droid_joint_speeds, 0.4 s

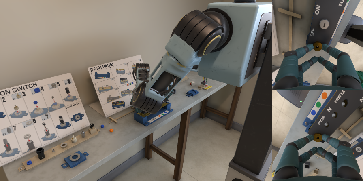R joints 19 20 -36 91 24 -95 -2, 445 -162 905, 3 -5 -100, 80 59 0, 18, tips 18 -16 130, 19 18 131, -19 6 127, -19 -7 127. L joints 27 9 -48 82 24 -97 59, 435 66 905, -1 6 -100, -97 -25 0, 18, tips 18 17 130, 19 -17 130, -19 -6 127, -19 7 127. Torso joints 877. Base. Camera -182 717 1454, 63 -64 -44, -71 -71 1

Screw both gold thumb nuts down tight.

[-0.26, -0.39, 0.46, 0.04, -0.46, -0.22, 1.70, 0.98, 0.000, 0.000, 0.000, 0.000, 0.000, 0.000, 0.000, 0.000, 0.000, 0.000, 0.000, 0.000, 0.29, 0.18, -0.41, -0.02, 0.33, 0.27, -1.84, 0.97, 0.000, 0.000, 0.000, 0.000, 0.000, 0.000, 0.000, 0.000, 0.000, 0.000, 0.000, 0.000, 0.000, 0.000, 0.000, 0.000]
